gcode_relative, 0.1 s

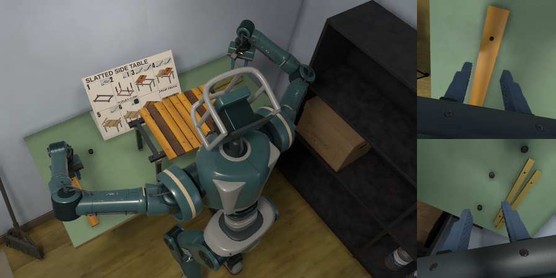R 422 -407 273, 1 0 -100, 82 58 0, 42. L 480 416 69, -1 0 -100, -11 -99 0, 42. Base. Camera -384 540 1416, 41 -42 -81, -64 -77 7

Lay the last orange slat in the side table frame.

T2 G91 G1 X-0.5 Y-0.1 Z-0.2
